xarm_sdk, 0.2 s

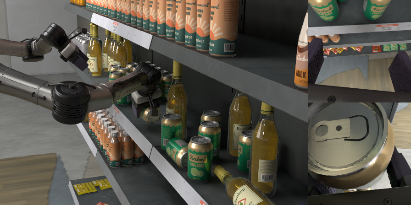R 640 -207 71, 14 51 -85, -98 -7 -21, 65. L 488 169 183, 70 -10 -71, -21 -98 -7, 94. Base. Camera 145 -1703 546, 32 91 -27, 94 -33 0
right.set_servo_cartesian([639.8, -206.8, 70.7, -166.2, 29.4, -78.8])
right.set_gripper_position(592)
left.set_servo_cartesian([487.7, 169.4, 183.2, -174.8, -44.6, -15.8])
left.set_gripper_position(850)
base.move(0.0, 0.0, 0.0)

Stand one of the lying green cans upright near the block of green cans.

right.set_servo_cartesian([636.2, -207.6, 72.8, -165.5, 28.4, -77.4])
right.set_gripper_position(504)
left.set_servo_cartesian([488.2, 169.5, 183.4, -174.8, -44.6, -15.8])
base.move(0.0, 0.1, 0.0)
